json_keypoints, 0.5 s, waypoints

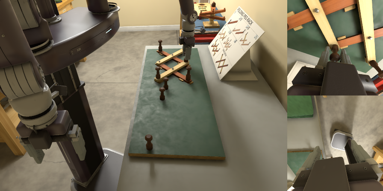R 270 -363 227, 0 0 -100, -88 -47 0, 94. L 339 505 82, 0 0 -100, -56 83 0, 36. Base. Camera 608 -536 633, -38 69 -61, 90 43 -7
{"right": {"points": [270.0, -362.2, 347.5, 320.5, -335.7, 227.5, 220.0, -389.5, 227.5]}, "left": {"points": [339.8, 505.0, 202.0, 324.0, 528.5, 82.1, 354.9, 482.3, 81.9]}, "base": [0.0, 0.0, 0.000]}

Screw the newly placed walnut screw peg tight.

{"right": {"points": [270.5, -363.5, 347.3, 320.3, -336.0, 227.3, 220.1, -390.4, 227.4]}, "left": {"points": [340.3, 504.4, 201.7, 342.1, 514.2, 81.7, 336.4, 495.0, 81.7]}}
